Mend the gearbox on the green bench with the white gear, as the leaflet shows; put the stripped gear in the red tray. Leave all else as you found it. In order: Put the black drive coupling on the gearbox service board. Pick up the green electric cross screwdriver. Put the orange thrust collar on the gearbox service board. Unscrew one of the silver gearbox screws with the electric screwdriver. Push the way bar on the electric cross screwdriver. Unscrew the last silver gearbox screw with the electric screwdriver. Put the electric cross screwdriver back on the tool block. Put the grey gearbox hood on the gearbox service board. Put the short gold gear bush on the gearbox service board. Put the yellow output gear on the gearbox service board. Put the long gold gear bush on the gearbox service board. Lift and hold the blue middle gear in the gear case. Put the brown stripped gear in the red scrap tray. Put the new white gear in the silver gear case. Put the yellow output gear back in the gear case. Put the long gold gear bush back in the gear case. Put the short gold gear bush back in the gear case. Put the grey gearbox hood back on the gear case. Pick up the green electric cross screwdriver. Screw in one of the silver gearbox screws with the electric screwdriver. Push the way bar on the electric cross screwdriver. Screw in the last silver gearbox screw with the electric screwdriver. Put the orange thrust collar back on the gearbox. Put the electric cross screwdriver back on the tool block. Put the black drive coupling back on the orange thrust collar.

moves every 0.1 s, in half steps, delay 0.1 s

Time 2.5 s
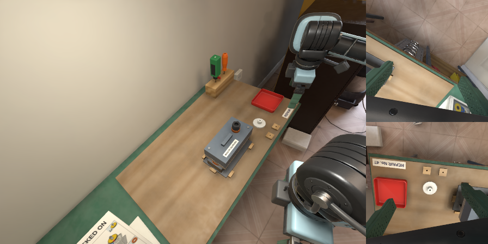C550 R578618363500600500461500408110e614598422 L533604265501600500461501408109e579556204

hold
R500494500 L500494500
R500478500e504478499 L502478500e509472502
R502460500500500502500e508458498 L502460500500500502500e515448505
R502448500e507448496 L502448500e515440505
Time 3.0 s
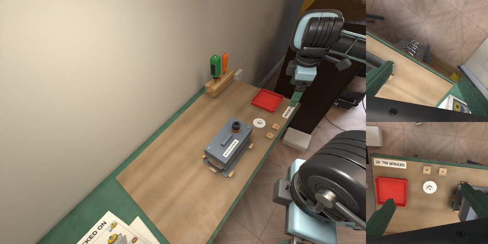C550 R578614363500600500461500408110e614596422 L533600265500600500462500408109e579554204

R502448500e505452495 L502446500e511446506
R500450500e505454493 L500450500e509448506
R498458500e507458494 L498458500e508450507
R498472500e507464496 L498472500e503454505
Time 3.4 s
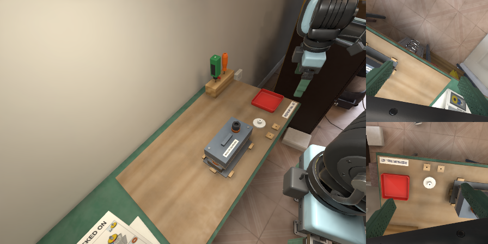C550 R579603363499600501460500408110e616585421 L533589265500600501462500408109e582541205

R498492500500500498500e508480498 L498490500500500498500e499468504
Re502498500 L498504500
hold
hold
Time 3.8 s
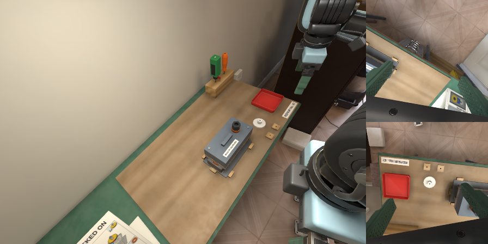C550 R578601363500600500460500408110e617580421 L533587265501600500461500408109e582534206

hold
hold
B501502499
B505506496
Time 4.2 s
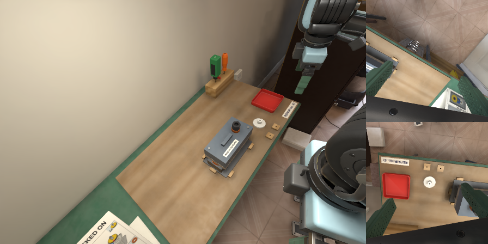C550 R578601363500600500460500408110e617580421 L533586265501600500461501408109e582535206

B509510492
B512515489
B516519486
B519523482
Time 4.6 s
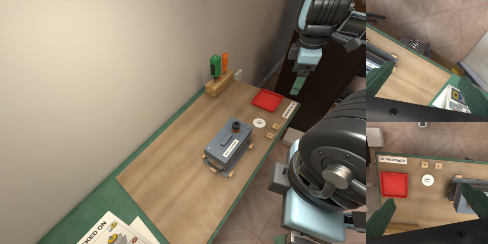C550 R575601363500600500459500409110e615580419 L528586266500600500460500409109e576535205

B522526480
B525529478
B527532476
B528534474
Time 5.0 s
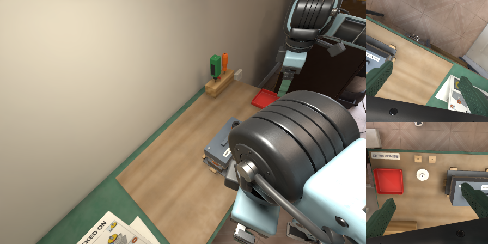C550 R565601362500600500452500412110e609580416 L511586268501600500453500412109e557535205

B530535473
B530536473
B531536472
B531536472
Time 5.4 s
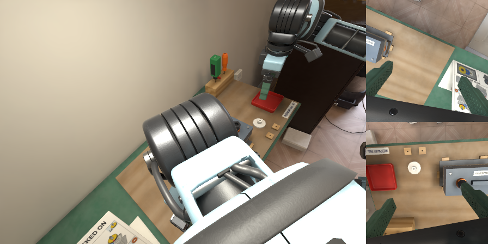C550 R552601361500600500445500416110e600580411 L490586272501600500446500416109e532535205

B530535473
B529534474
B527532475
B525529477
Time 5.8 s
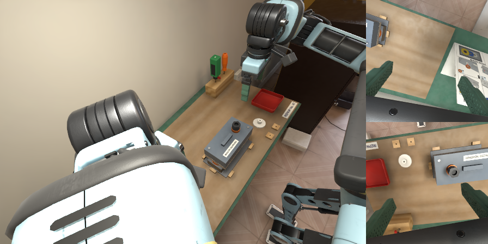C550 R539601361500600500439500421110e591580407 L470586278501600500439501420109e506535208

B522526480
B519523483
B516520486
B513515488
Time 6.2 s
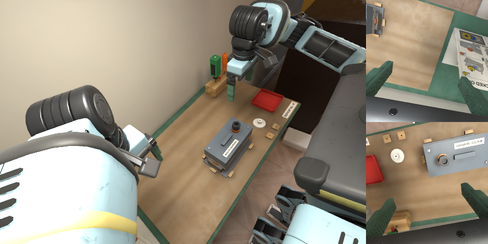C550 R529601362500600500434500425110e584580405 L456587283501600500435501424109e487535211

B509510492
B504506495
hold
hold
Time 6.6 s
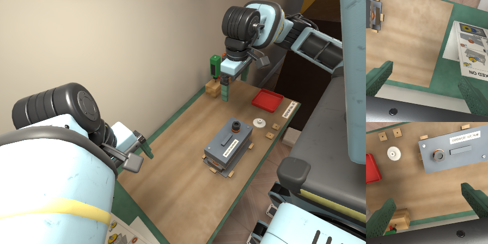C550 R526601363500600500432500426110e581580404 L451587285501600500433501426109e479535213

hold
hold
hold
hold
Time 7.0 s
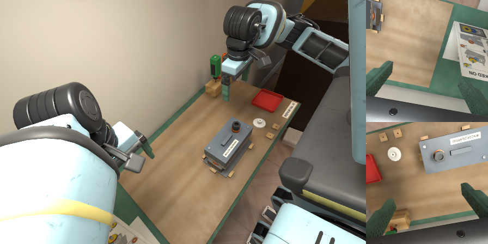C550 R527601363500600500432500426110e582580404 L452586285501600500433500426109e479535213

hold
E500501
E493514
E480540
E466567
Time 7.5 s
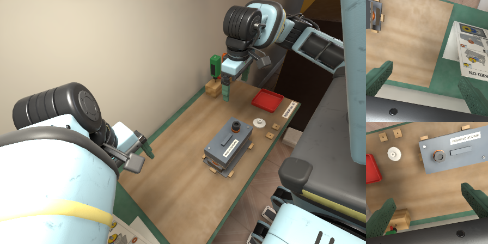C550 R527601363500600500432500426110e582580404 L452586285501600500433501426109e479535213

E459579
E464569
hold
hold
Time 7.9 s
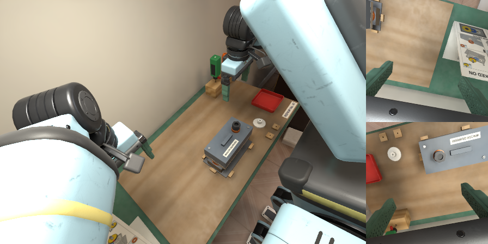C550 R527601363500600500432500426110e582580404 L452586285501600500433501426109e479535213

hold
hold
hold
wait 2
R498500513500500500460e512488505 L508504506500504500460
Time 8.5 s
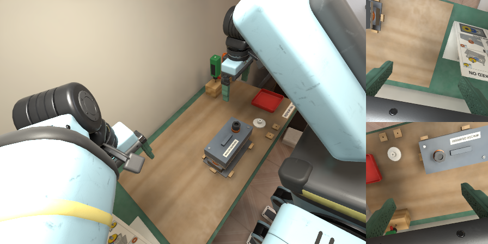C550 R527601363500600500432500426110e582580404 L452586285501600500433501426109e479535213

R497500530500500500460e524476508 L519508515500512500460
R494498554500500500464e538464512 L535514527500520500460
R490496576e549454512 L548520538500528500460e489502521
R488496591e549450510 L557524545500534500500e482508527
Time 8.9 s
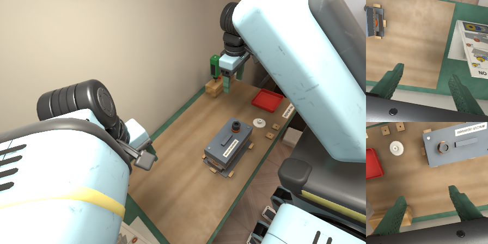C550 R526600371500600501432501426065e586575406 L457589289501600500425501434068e478534215

R488496597e544454504 L558526547500536500500e484504533
R488498600e533460500 L560528548500536500500e481510539
R488494600e517478498 L560524548500536500500e481510542
R488496603e503498500 L560526548501536499500e478516547
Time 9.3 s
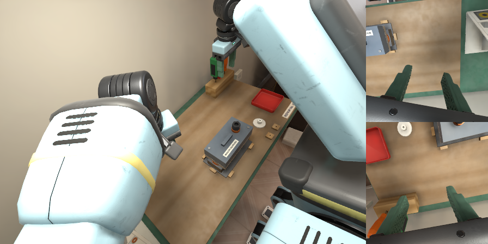C550 R523600393500600500432500426064e595566407 L470594300500600499410500456050e475536222

R486496601e494504500 L561526550501536499500e482514551
R488498600e486504496 L560526548500536500500e481516557
R488496600 L561526547500536500500e484516560
R485496600 L563526549501536499500e484520563
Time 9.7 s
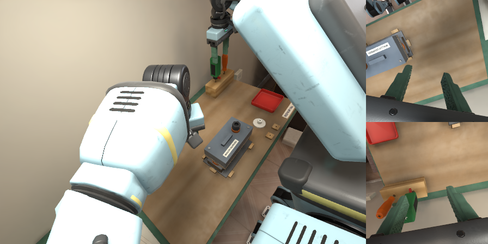C550 R521598415500600500432500426064e595565406 L484600310500600500402500482050e471539233

R485498594 L558526547501536499500e485526564
R488500570 L546520536500528500500e477542558
R492504542 L530512521499518499500e461574549
R494504529 L516506512501510499500e451606544
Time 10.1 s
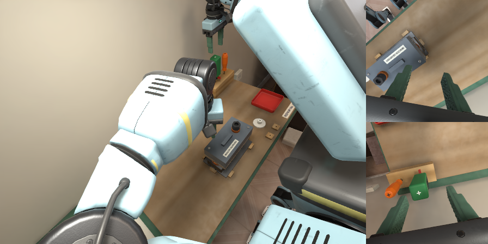C550 R519598433500600500432500426064e586566403 L495604319500600499400500506050e467545247

R494506529 L504504507e463594534
R494504529 Le482548513
R498500518 L500500500500500500500
hold
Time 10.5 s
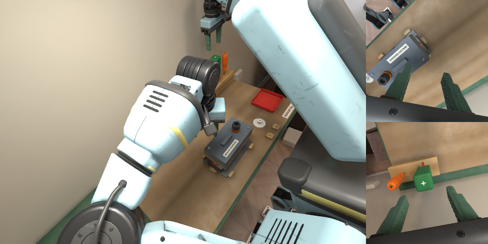C550 R517599439500600500432500426064e581566400 L496605321500600500400500508050e460562254

hold
hold
R500500500
hold
L496498498
